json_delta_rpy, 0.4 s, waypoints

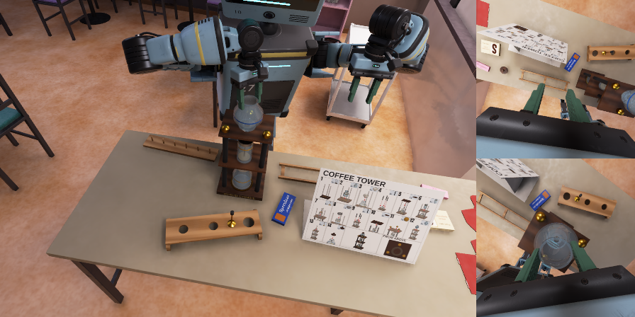R 346 -111 460, 12 6 -99, 46 -89 0, 57. L 448 199 529, 14 -4 -99, -26 -96 0, 42. Base. Camera 1057 -285 993, -66 14 -74, 15 99 5

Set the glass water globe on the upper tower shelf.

{"right": {"position": {"x": -0.1, "y": 0.0, "z": -12.2}, "grip": 0.43}, "left": {"position": {"x": 0.0, "y": -0.4, "z": -0.4}, "rotation": {"roll": 0.2, "pitch": 0.1, "yaw": -0.6}}}
